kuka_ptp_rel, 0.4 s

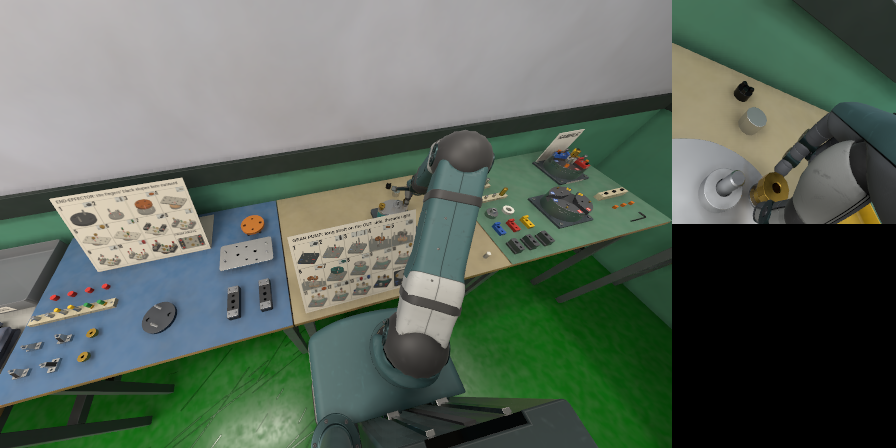R joints 28 46 98 0 1, 615 -283 98, 0 1 -100, 87 -49 0, 17, tips 15 24 125, 15 68 125, 7 45 69. Torso joints 694. Base. Camera 13 158 818, 59 -12 -80, -20 -98 0

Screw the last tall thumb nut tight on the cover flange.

GRIP(8.5)
SET_thumb({thumb_x -18.3, thumb_y 8.4, thumb_z 0.1})
SET_index({index_x 17.2, index_y -9.0, index_z 0.1})
